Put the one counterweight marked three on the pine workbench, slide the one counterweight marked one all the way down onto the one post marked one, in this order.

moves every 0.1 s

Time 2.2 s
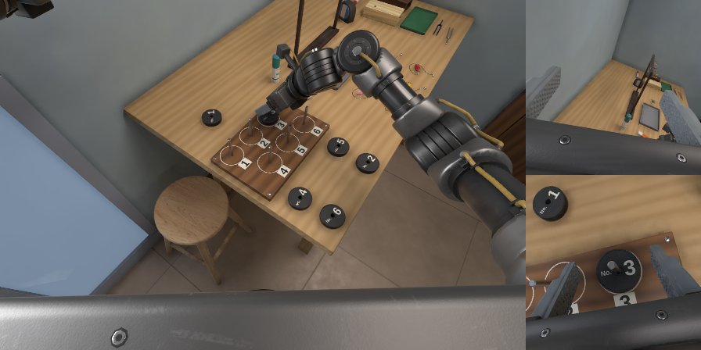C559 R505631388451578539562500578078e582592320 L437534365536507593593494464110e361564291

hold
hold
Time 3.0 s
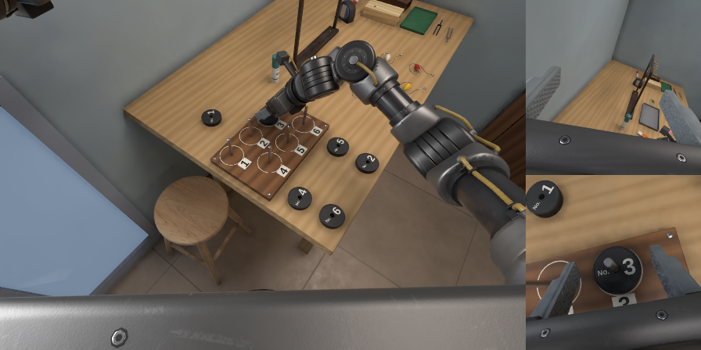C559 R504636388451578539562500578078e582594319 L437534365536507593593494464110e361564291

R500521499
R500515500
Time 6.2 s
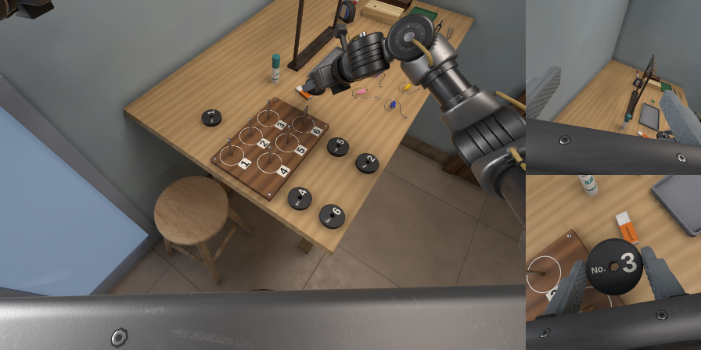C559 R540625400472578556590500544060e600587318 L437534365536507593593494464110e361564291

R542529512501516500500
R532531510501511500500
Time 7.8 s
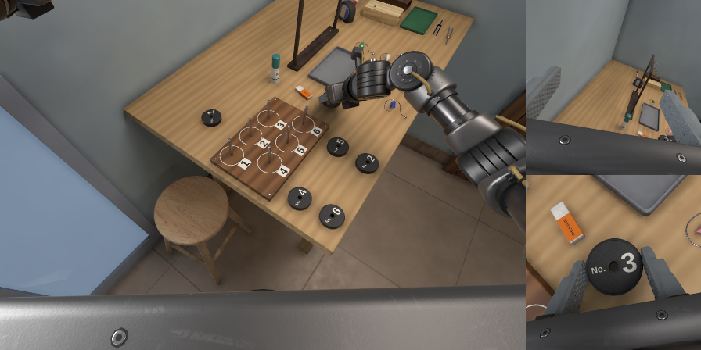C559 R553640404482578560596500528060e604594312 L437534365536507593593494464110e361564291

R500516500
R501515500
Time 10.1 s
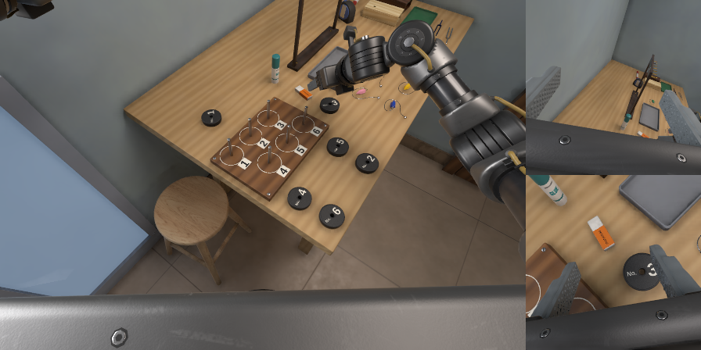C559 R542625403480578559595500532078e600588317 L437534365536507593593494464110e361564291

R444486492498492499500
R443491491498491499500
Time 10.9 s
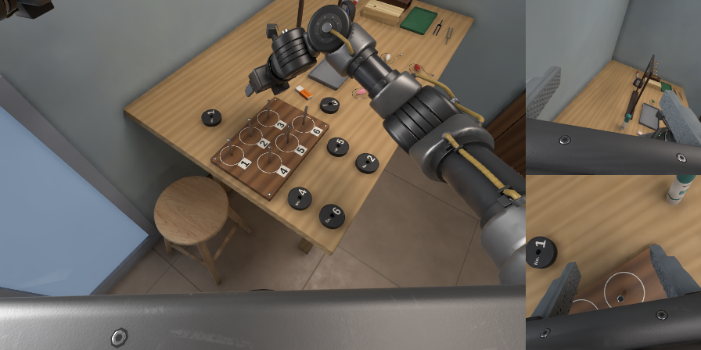C559 R498624396469581550585500553078e570583326 L437534365536507593593494464110e361564291

R444508491499491500500
R444510491499491499500
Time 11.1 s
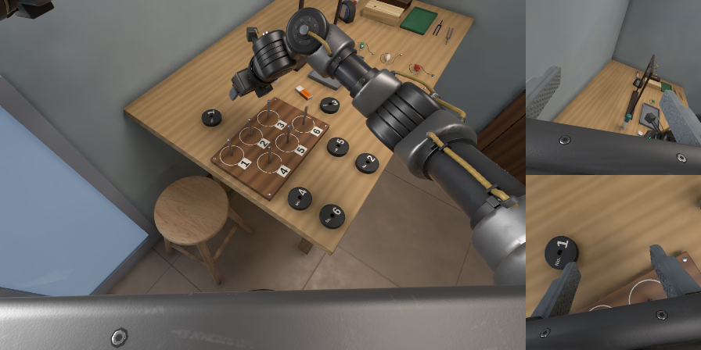C559 R486625394466582547581500558078e562582327 L437534365536507593593494464110e361564291

R445514491498492499500
R446516491499493499500
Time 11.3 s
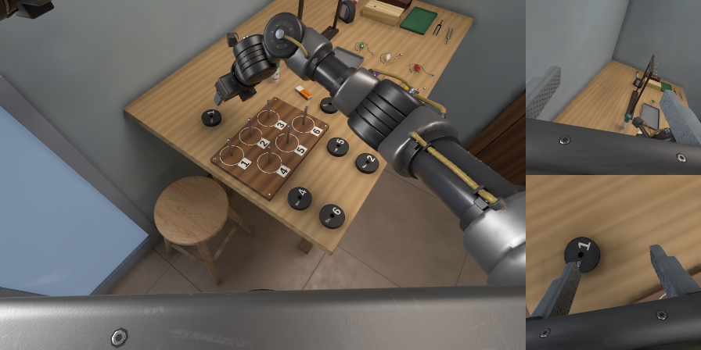C559 R476628393465583544578500563078e553580327 L437534365536507593593494464110e361564291

R453519492499494500500
R462521494500496500500
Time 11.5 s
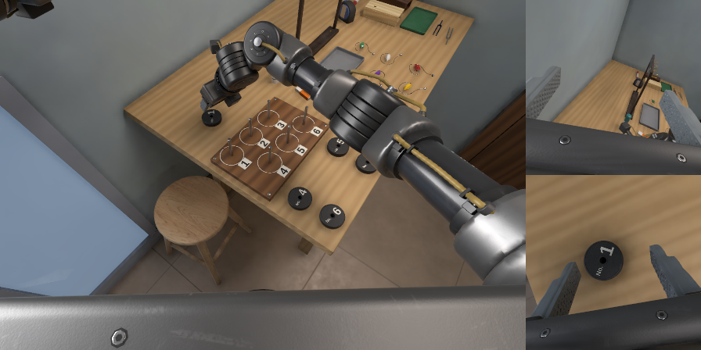C559 R467632391464583542576500565078e545579326 L437534365536507593593494464110e361564291

R478518497
R490513498
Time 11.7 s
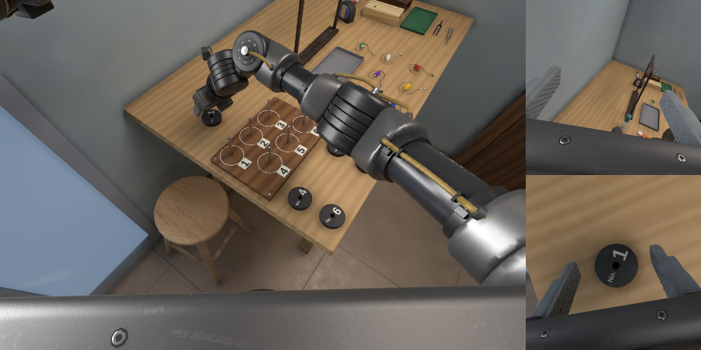C559 R463636391463583542575500566078e540578324 L437534365536507593593494464110e361564291

hold
R500502499
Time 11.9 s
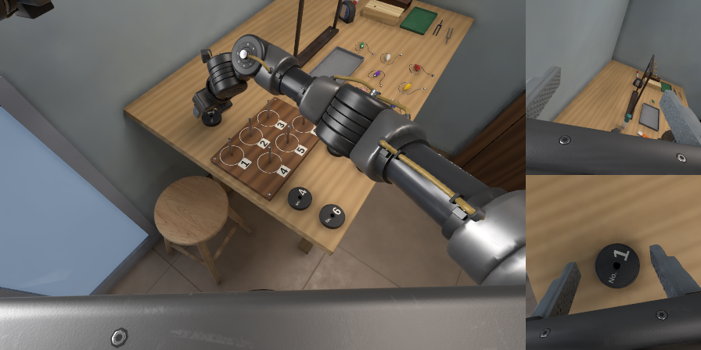C559 R462636390463583542575500566078e539579324 L437534365536507593593494464110e361564291

hold
R500500500
hold
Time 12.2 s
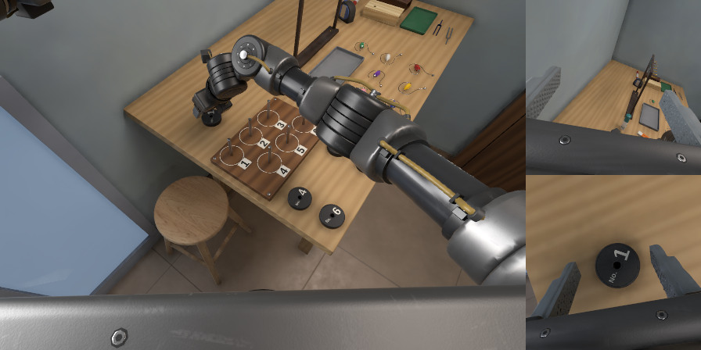C559 R462637391463583542575500566078e539579324 L437534365536507593593494464110e361564291

hold
R500504500
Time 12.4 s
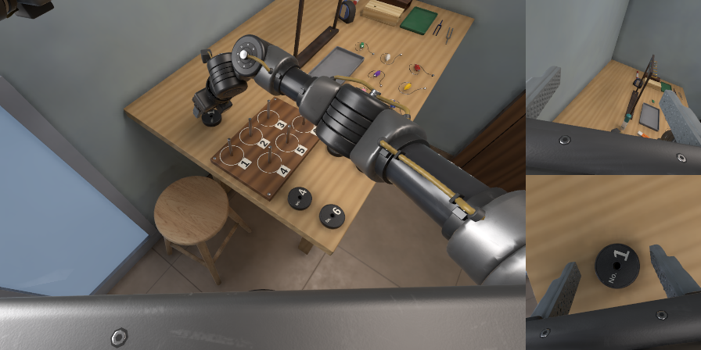C559 R462637391463583542575500566078e539579324 L437534365536507593593494464110e361564291

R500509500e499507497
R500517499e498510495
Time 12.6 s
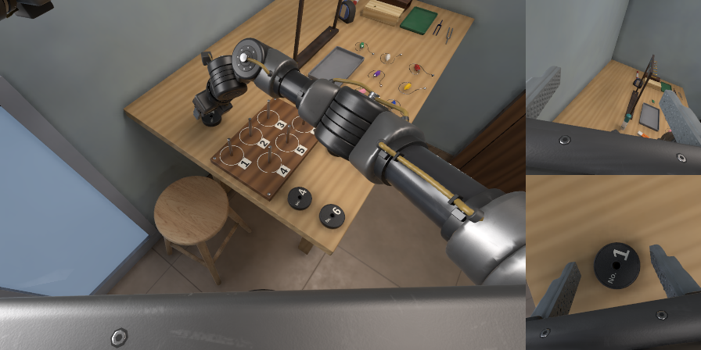C559 R462639391463583542575500566078e539580323 L437534365536507593593494464110e361564291

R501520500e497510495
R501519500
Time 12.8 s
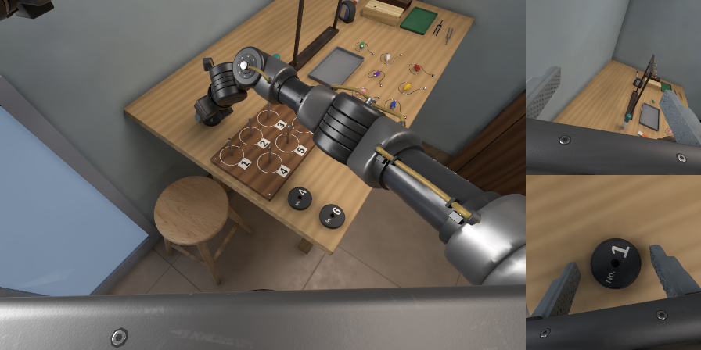C559 R462643391463583542575500566078e538582322 L437534365536507593593494464110e361564291

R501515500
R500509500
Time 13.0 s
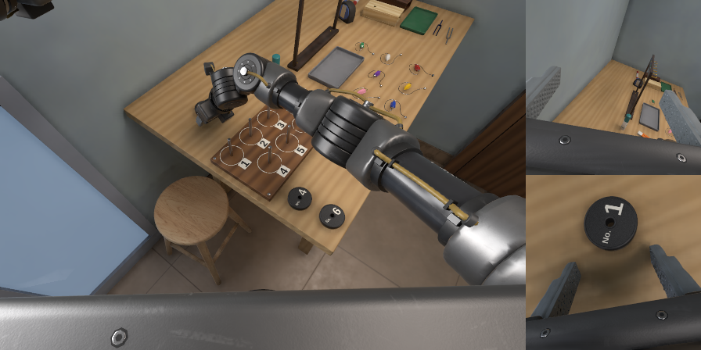C559 R462646391463583542575500566078e538583322 L437534365536507593593494464110e361564291

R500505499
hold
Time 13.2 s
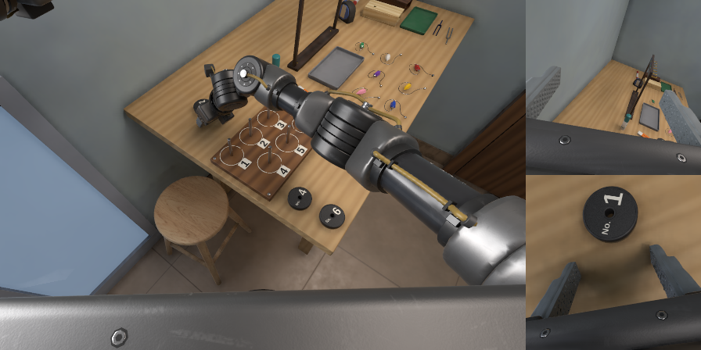C559 R462647390463583542575500566078e537584321 L437534365536507593593494464110e361564291

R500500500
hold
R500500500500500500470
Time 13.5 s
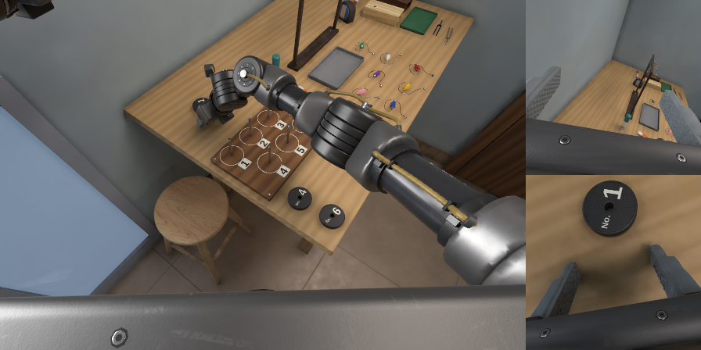C559 R462647391463583542575500566078e537584321 L437534365536507593593494464110e361564291

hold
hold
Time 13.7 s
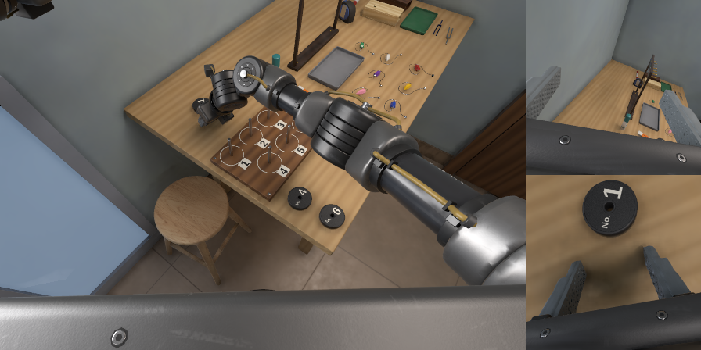C559 R462647390463583542575500566058e537584321 L437534365536507593593494464110e361564291

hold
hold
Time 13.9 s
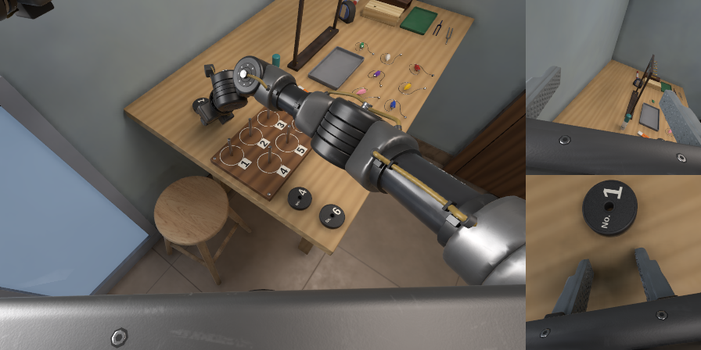C559 R462647390463583542575500566048e537584321 L437534365536507593593494464110e361564291

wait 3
R500492500500500500530 L502506502500500500492
R501483500 L503514506499500500484
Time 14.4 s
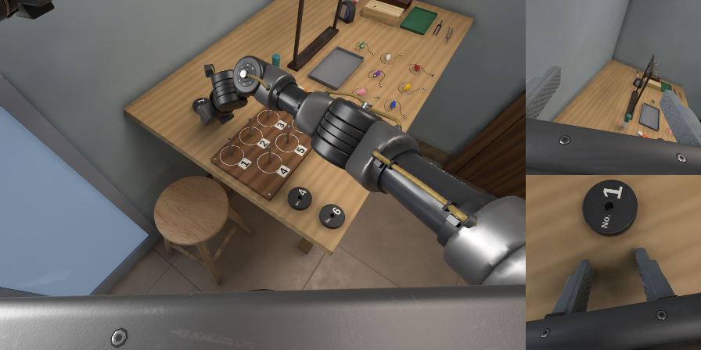C559 R462646390463583542575500566048e537584321 L437535365536507593593494464110e361564291

R505471500 L506529512496499502500
R512466498 L508541518493498503487
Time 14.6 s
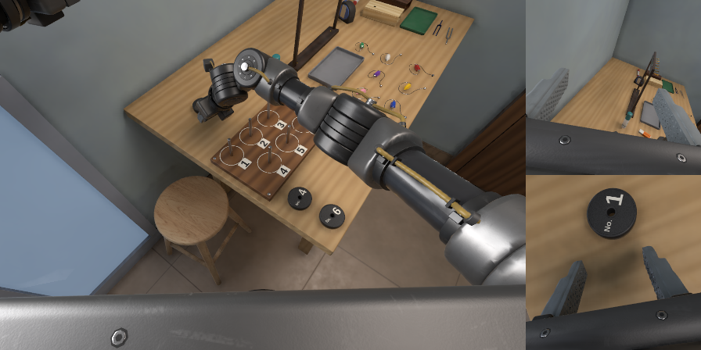C559 R463641390463583542575500566070e539582323 L438540367536509593593494464094e363568292

R526464495 L511550522489498505500
R541466492 L511555523486497506492
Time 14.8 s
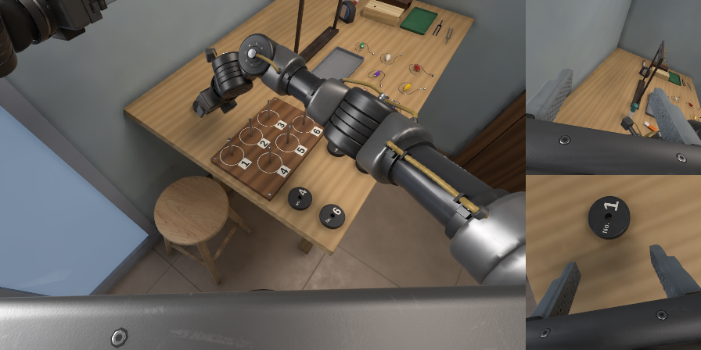C559 R467634389463583542575500566078e545581325 L440549372534516592594494466086e366572294

R552469490 L511556523484497507500
R554472489e545505504 L511556522483496507500
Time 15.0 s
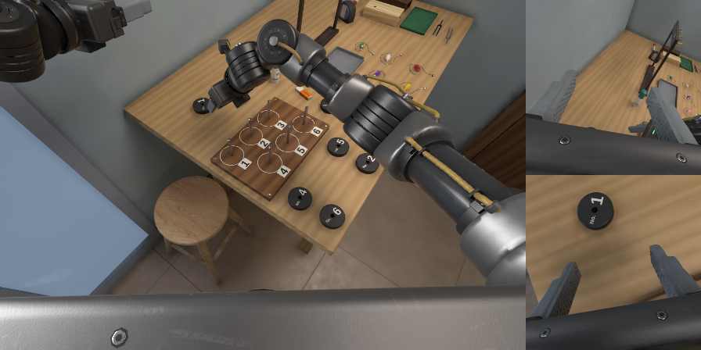C559 R476627388463583543575500566078e554582326 L442561376532528591595495469078e369574297

R555474489e546499504 L511555522482496507500e519493523
R555475490e552488506 L510556523482496507500e519490522
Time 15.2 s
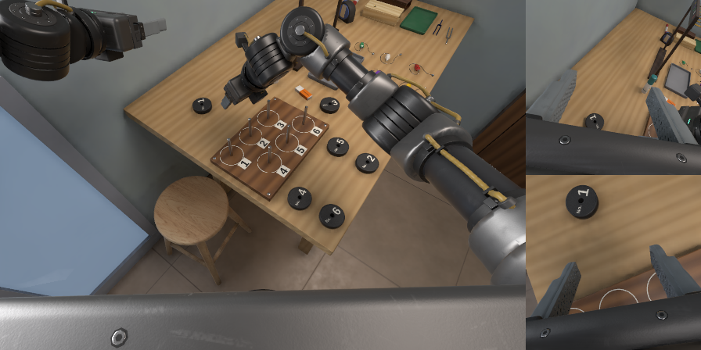C559 R487622385463582543575500566078e563583327 L444571380528540588596496471078e374574302

R557476490e558476507 L509555523482496506500e518488521
R557478488e562469504 L510556522482496506500e522494522
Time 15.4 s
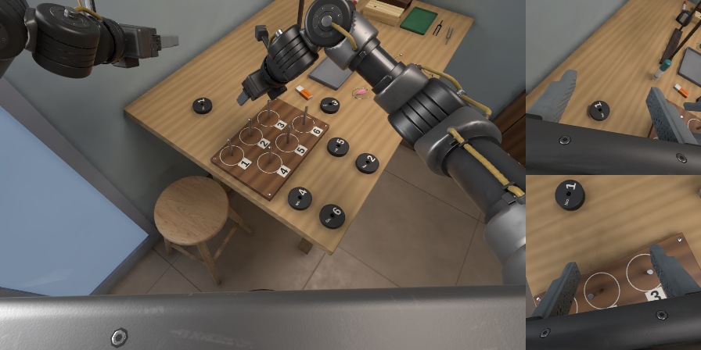C559 R498617384463582543575499566078e575579328 L446583385524551583597497474078e377571306

R557479488e562465500 L510554521483496506500
R558478488e563462495 L510556521483497506500
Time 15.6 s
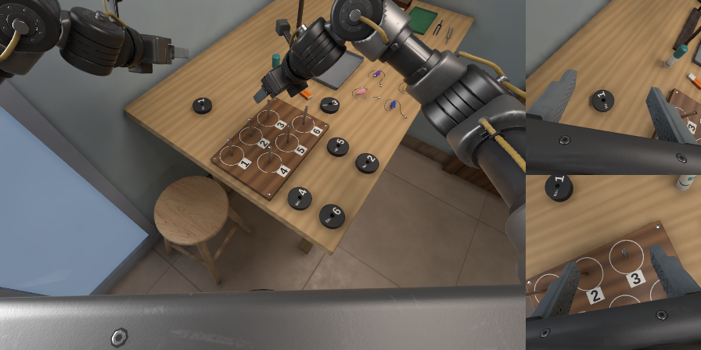C559 R508613381463582543575499566078e586573328 L448593390519561577597498477078e382571310

R558479488e562460490 L509555521483497505500
R557480487e560459485 L509555520483497504500
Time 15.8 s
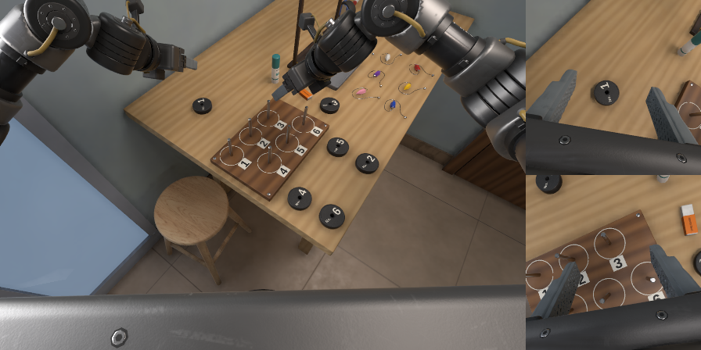C559 R520609379463582543575499566078e599565326 L450604394516570569598499479078e389573314

R557480487e558457480 L509555520483496504500
R557480488e554464475 L509554519484496504500
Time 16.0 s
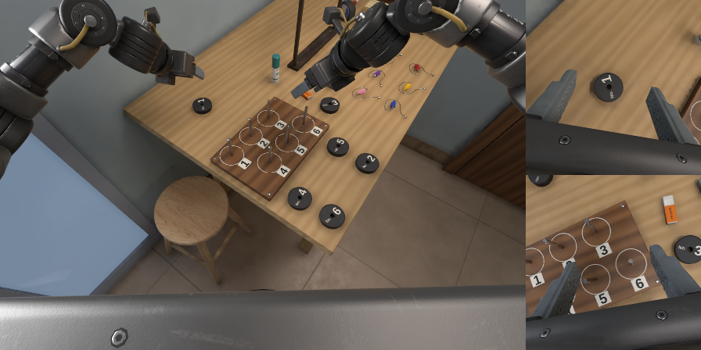C559 R530605377463583543575499566078e610557323 L451615398512578561598499482078e396574318

R557480488e549474472 L509553517487497503500
R552483489 L508548514491498502500
